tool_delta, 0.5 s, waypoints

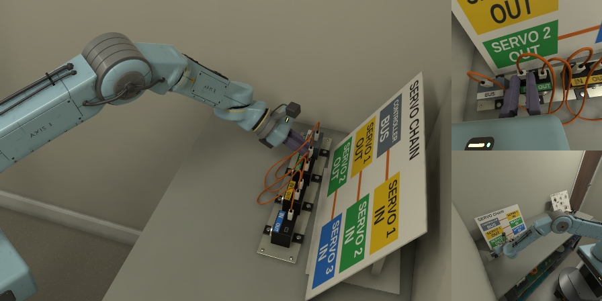R 170 778 826, 82 49 -31, -34 -2 -94, 12. Camera 855, -1 69 73, 100 1 0

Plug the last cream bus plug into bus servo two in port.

R496499502501500501488
